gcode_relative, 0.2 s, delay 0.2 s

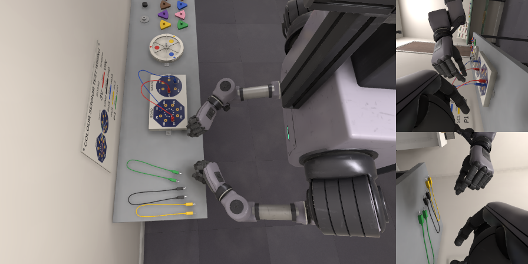R 320 -95 937, 76 20 -61, 0 95 30, 10, tips 15 29 124, 22 64 125, 5 44 74, -11 40 66, -27 38 59. L 286 74 937, 77 -18 -62, -1 95 -30, 11, tips 15 -29 124, 22 -65 125, 5 -43 74, -11 -40 66, -27 -38 59. Base. Camera 317 271 1812, -4 -38 -92, -100 -4 6

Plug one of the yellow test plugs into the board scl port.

T1 G91 G1 X0.0 Y0.0 Z0.0 A0.0 B0.0 C0.0 S10.1
T2 G91 G1 X0.0 Y0.0 Z0.0 A0.0 B0.0 C0.0 S10.8
M100 (base) -12.2 48.6 1.5
